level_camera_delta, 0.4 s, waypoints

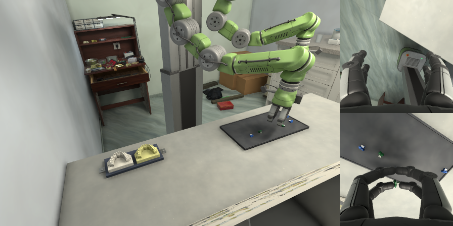R 401 448 644, -5 100 4, 67 0 75, 0, tips 18 -8 130, 18 5 130, -18 13 130, -18 -13 130. L 662 383 1010, 0 100 0, -66 0 -75, 126, tips 18 74 147, 18 -74 147, -18 -74 147, -18 74 147. Base. Camera 504, -4 50 86, 100 7 0

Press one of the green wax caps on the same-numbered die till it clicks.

R358476477500468501501t500501499i500497498m500498499r500503499 L499499500500500500500 B500500500
